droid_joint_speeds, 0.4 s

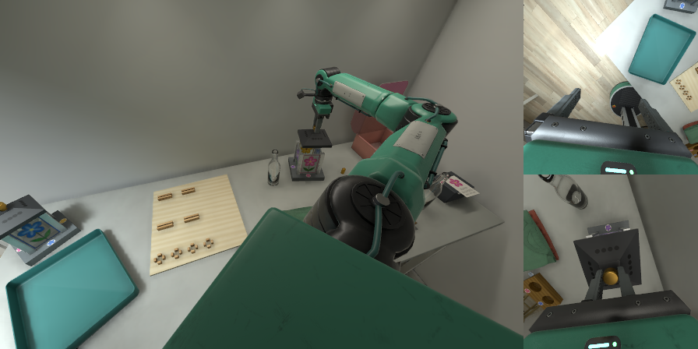R joints 101 104 -99 75 -93 91 -64, 310 -841 264, 1 0 -100, 57 -82 0, 27. L joints 124 56 -110 92 109 -98 34, 591 382 463, 0 0 -100, 0 -100 0, 110. Torso joints 726. Base. Head -57 44. Camera 98 -71 721, 39 -60 -70, -84 -55 0

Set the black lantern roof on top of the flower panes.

[-0.03, -0.02, -0.18, -0.08, 0.07, -0.19, -0.04, 1.00, 0.00, 0.00, 0.00, 0.00, 0.00, 0.00, 0.00, 0.00, 0.000, 0.000, 0.000, 0.000, 0.00, 0.00]
